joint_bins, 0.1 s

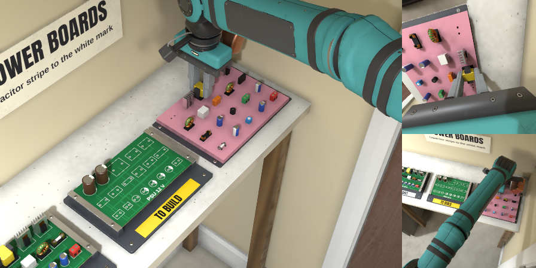R joints 9 20 88 0 72 73, 834 -115 19, 0 0 -100, 99 14 0, 24. Camera 173 539 873, 48 -48 -73, -68 -73 3

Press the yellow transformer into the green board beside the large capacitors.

128 127 126 128 131 128 1
